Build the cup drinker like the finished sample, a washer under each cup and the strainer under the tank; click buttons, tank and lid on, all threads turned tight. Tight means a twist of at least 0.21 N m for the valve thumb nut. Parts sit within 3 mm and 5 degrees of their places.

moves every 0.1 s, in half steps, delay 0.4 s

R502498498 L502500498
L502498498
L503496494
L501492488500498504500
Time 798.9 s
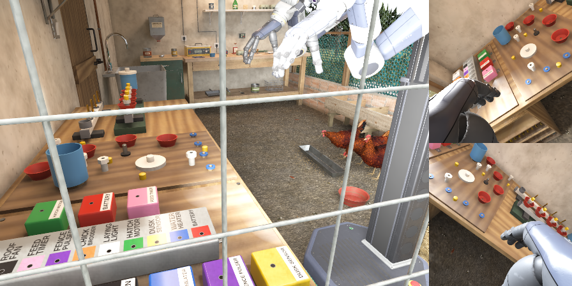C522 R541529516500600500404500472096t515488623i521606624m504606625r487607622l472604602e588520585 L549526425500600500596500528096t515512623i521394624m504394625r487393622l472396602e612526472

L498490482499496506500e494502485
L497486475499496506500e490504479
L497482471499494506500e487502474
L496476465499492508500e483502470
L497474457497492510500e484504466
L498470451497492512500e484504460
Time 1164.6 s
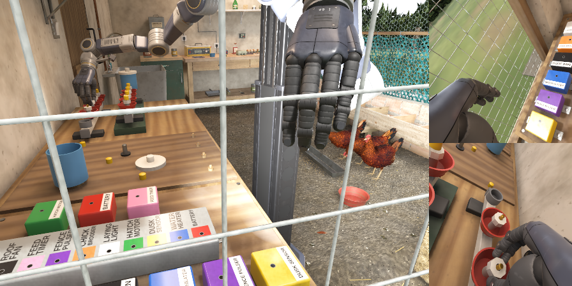C522 R363570541500600501477501403024t514528624i524566626m506567625r490540565l479539558e439515572 L527530334500600500536500593096t515512623i521394624m504394625r487393622l472396602e574532401

R500498500500594500500t503511497l500500498
R500498500500594500500r500500497l500500498
R502498500500598500500l500500498
R502498500500600500500r500501497l500501498
R502498502502604500500
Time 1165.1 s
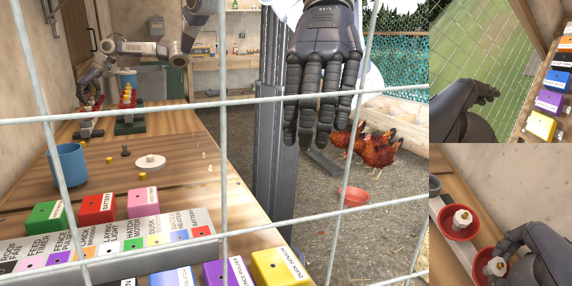C522 R363570541501600500409501459023t515528624i524566625m506566625r491540561l479539554e458529576 L527530334500600500536500593096t515512623i521394624m504394625r487393622l472396602e574532401

R502498502502612500500e454508448
R502498502502618500500r499501498l500501499
R502498502502618500500e418478440
R502498502500618500500t501509498m500497499r499501499l500501499
R502498504500620500500t501507498i499494499m500498499r500502499
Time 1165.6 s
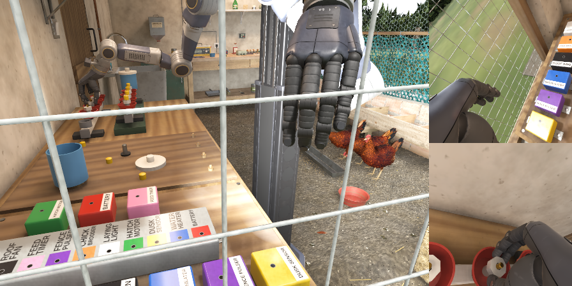C522 R363570540500600499416501554023t516528624i523566625m506566625r491541557l479540552e456536563 L527530334500600500536500593096t515512623i521394624m504394625r487393622l472396602e574532401

R502496502500608500500t501505499i500496499r500501500
R504496500500564500500t500503500i500499500m500499500r500499500e450466460
R504498502500512500500t501500500i500501500m500501500
R502498504500450500500t500498500i499503500m500502500
R502498504500402500500t500497500i500504500m500504500
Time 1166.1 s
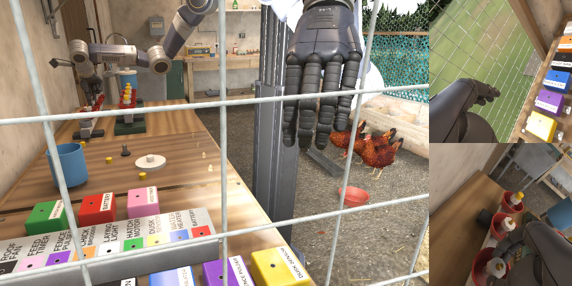C522 R363570540500600500504500600024t516527624i524566626m506566625r490543556l478542551e435528545 L526530334500600500536500593096t515512623i521394624m504394625r487393622l472396602e574532401

R504500502500384500500t500496500i500505500m500505500r500500501l500499501e580540572
R504500500500382500500t499496500i500504500r500499504l500498504
R502500498500382500500l500499503e579522562
R500500500500382500500t499499500m500501501r500499506l501499505
R500500500500388502500e550494554
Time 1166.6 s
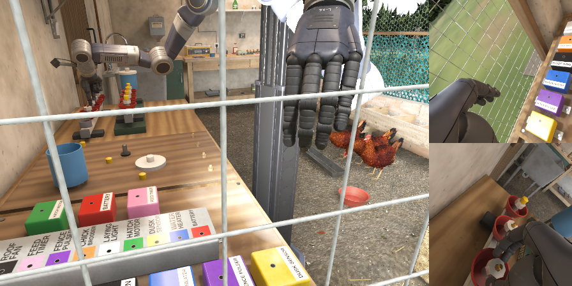C522 R363570541500600500450500587032t516523625i524570626m506570625r490541556l478541551e445533555 L527530334500600500536500593096t515512623i521394624m504394625r487393622l472396602e574532401

R502500500498394502500m500501500r500500504l501499504
R502498502498400500500r500500502l500500502
R500498504498404500500r500500502l500500502
R500498504498406500500t500506500i500494500m500495500
R500500502498406500500m500495500
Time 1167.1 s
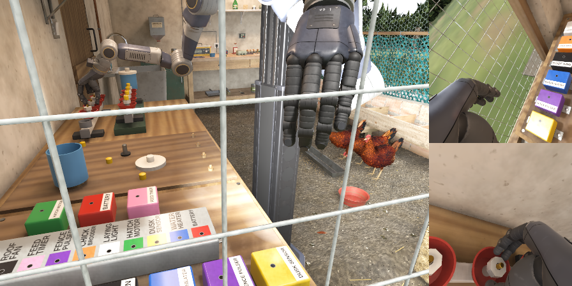C522 R364570540501600501401501488037t515521625i523573626m506573625r490540564l479539558e461534570 L527530334500600500536500593096t515512623i521394624m504394625r487393622l472396602e574532401

R500498500498406500500t500506500i500494500m500495500
R500496500498426502500t500505500i500495500m500495500
R502496500498454502500t500502500i500498500m500498500
R504498500498486500500t500506498i500497499m500499499
R502498500500514500500t500511497i499495498m500497498r500500497l501500498e511502507
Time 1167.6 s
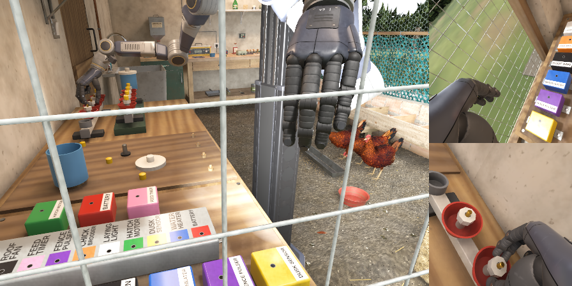C522 R363570541501600501440501420027t515526625i523568626m506568625r490540566l479539559e451523577 L527530334500600500536500593096t515512623i521394624m504394625r487393622l472396602e574532401

R502498500500550500500t500514496i499494498m500495498e538530502
R502498500500580500500r500500497l501500497
R502498502500594500500i499493498m500494498r500500497e556552482
R502498502500596502500t502512497l501500497
R500498502500596500500r500500497
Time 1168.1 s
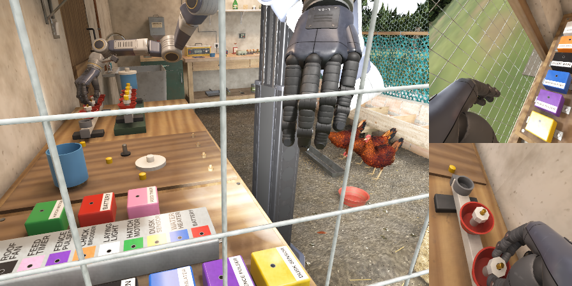C522 R363570541501600500442500419023t514528624i524566625m506566625r490540564l479539558e451523576 L527530335500600500536500593096t515512623i521394624m504394625r487393622l472396602e574532401

R500498502500598500500
R500496502502602500500r500501497l500500498
R502498502502608500500e465512454
R502498502500614500500
R502498504500618500500r500501498l500501499
